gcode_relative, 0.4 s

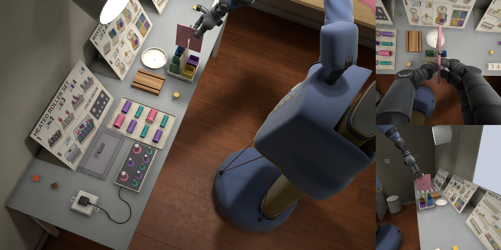R 668 -21 335, 40 7 -91, 29 -96 5, 0, tips 0 -10 175, 15 11 178, -15 11 177. Base. Camera 78 1014 1680, 21 -41 -89, -78 -62 10

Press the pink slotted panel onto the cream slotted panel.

G91 G1 X7.1 Y4.2 Z-6.1 A-0.4 B-0.8 C0.0 S0.0
M100 (index) 0.0 -0.8 -1.6
